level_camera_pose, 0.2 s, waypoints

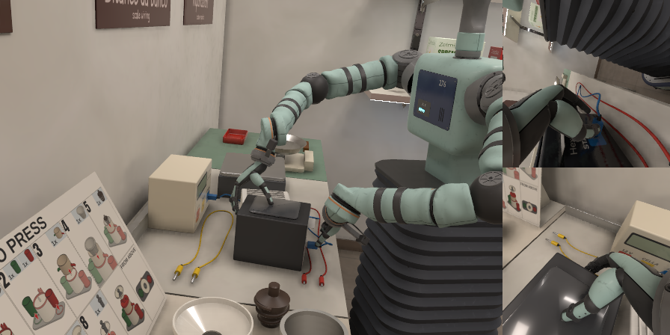R 43 456 1066, 30 81 -51, -91 40 10, 76, tips 14 -8 104, 18 81 106, 4 81 105. L 218 514 1030, -36 90 25, -38 11 -92, 14, tips 13 -20 104, 13 -58 105, 5 -37 62. Base. Camera 574, 3 31 95, 100 -8 0
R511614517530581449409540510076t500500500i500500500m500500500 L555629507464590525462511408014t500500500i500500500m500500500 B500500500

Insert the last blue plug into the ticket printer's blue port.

R510615517529581450408539510060t494527501i500499500 L554631506465590526461511409014
